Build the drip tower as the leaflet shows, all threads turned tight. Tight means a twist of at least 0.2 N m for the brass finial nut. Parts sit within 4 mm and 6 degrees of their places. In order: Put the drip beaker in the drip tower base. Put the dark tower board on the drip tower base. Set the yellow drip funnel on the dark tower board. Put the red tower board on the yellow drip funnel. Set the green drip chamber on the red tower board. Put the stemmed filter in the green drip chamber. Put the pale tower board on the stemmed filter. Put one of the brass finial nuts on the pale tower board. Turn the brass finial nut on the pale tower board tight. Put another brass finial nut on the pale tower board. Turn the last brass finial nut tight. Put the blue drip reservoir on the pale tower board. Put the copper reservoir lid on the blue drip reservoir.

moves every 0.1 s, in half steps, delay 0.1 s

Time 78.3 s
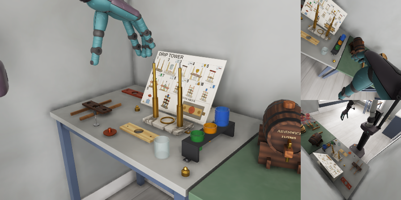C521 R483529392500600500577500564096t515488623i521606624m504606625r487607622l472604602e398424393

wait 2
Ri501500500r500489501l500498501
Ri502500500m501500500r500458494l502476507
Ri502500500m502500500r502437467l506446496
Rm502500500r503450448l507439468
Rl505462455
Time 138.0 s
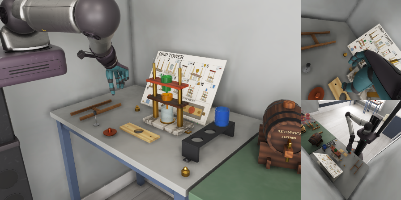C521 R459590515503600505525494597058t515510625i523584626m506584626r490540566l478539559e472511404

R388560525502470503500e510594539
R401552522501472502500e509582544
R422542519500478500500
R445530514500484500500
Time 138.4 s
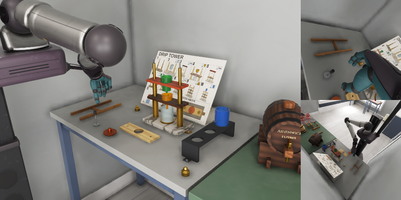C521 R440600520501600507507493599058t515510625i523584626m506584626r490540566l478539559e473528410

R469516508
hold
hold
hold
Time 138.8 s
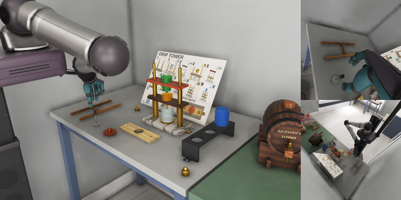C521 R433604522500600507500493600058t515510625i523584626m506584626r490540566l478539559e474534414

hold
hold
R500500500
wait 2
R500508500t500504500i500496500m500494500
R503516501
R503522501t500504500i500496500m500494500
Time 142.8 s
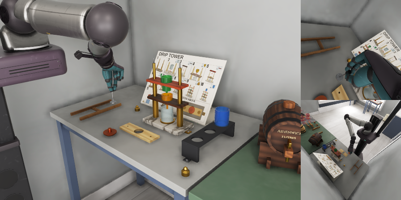C521 R458587521502600506523493597002t515535624i525554626m506550624r490542556l478542551e475515409

R603410494502530499500e486400490
R604410493502530499500e482406490
R603410494499530498500e482414495
R603410492499530498500t502515495i496489496m500496498r499501500e480418498
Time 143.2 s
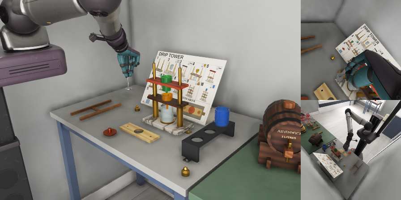C521 R476572520503600506540493591002t515535624i525554626m506550624r490542556l478542551e473497406

R604414493499530498500e483430503
R609426493500530500500
R611444492500532500500
R609470493500530500500t500512496i498488495m500497499
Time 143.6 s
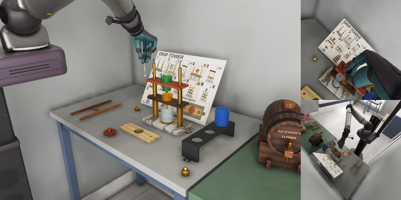C521 R495558519504600505556493583002t516535624i523556626m506550624r490543556l478542551e470484407

R600492494501528497500t500510497i498489496m500499500e514502519
R579508495501522497500e518518517
R556514495499516498500m500498499
R528512496500510500500t500512496
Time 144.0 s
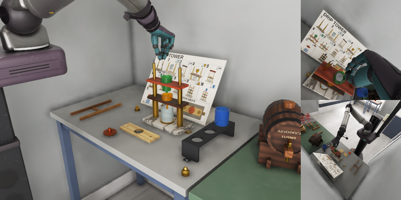C521 R512556518505600504568493573003t516535624i524555626m506551625r490543556l478542551e472483410

hold
hold
hold
hold
hold
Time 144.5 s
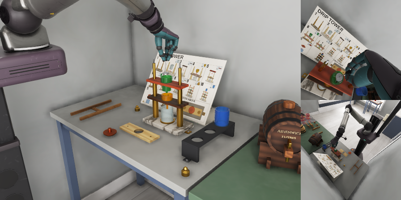C521 R514558517505600504571493571003t516535624i524555626m506551625r490543556l478542551e473484411

hold
R496498500
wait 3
R499514498502500499500
R501532497
R501552497e512542500
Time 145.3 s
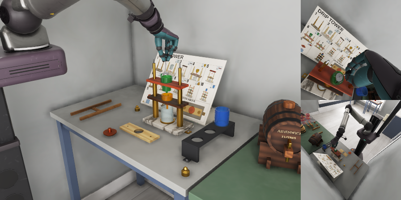C521 R514559517506600505571493571003t516535624i524555626m506551625r490543556l478542551e473484411

R500562500e514550500
R498564501e513552499
R497560499
R497546499
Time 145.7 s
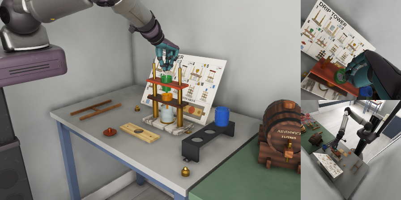C521 R515569517506600505570493571003t516535624i524555626m506551625r490543556l478542551e475492411

R497530499
R497516499
hold
Ri498489495
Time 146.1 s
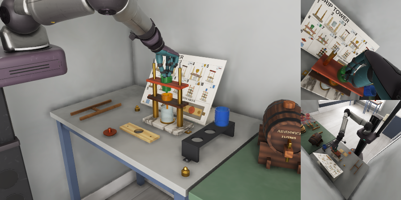C521 R515575517506600505571493571003t516535624i524555626m506551625r490543556l478542551e476497411

Rt500510497m500499500
hold
Rt500508498i498493498
R497498499t500503499i499498499m500500499
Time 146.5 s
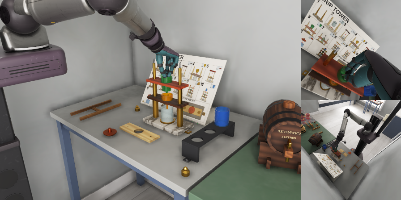C521 R515575517506600505571493571003t515535624i525554625m507551625r490543556l478542551e476497411

R497496499t500499500i500501500m500501500
Rt500497500i500503500m500503500
R497492499t500495500i500505500m500505500
R497484499t500483500i499521500m500519500r500499502l501498502
